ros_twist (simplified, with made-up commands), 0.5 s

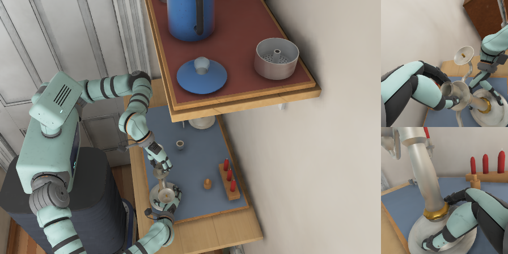R 467 -141 35, -40 77 -49, 86 50 9, 81, tips 14 -7 103, 20 89 104, 5 90 105. L 466 -137 237, 0 -1 -100, -84 55 0, 28, tips 16 -19 105, 20 -58 105, 6 -61 105. Base. Camera 566 -798 1273, 1 63 -78, 100 -5 -3

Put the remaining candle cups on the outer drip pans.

right_twist: {linear: {x: 0.016, y: -0.026, z: 0.067}, angular: {x: 0.00, y: 0.00, z: 0.00}}
right_gripper: {position: 0.075}
right_thumb: {thumb_x: 0.006, thumb_y: -0.004, thumb_z: 0.002}
right_index: {index_x: 0.000, index_y: 0.000, index_z: 0.000}
right_middle: {middle_x: -0.001, middle_y: 0.003, middle_z: -0.001}
left_twist: {linear: {x: 0.008, y: 0.055, z: 0.094}, angular: {x: 0.00, y: 0.00, z: 0.14}}
left_gripper: {position: 0.045}
left_thumb: {thumb_x: -0.005, thumb_y: 0.017, thumb_z: 0.000}
left_index: {index_x: 0.001, index_y: -0.018, index_z: 0.000}
left_middle: {middle_x: -0.002, middle_y: -0.015, middle_z: 0.000}
cmd_vel: {linear: {x: 0.000, y: 0.000}, angular: {z: 0.000}}
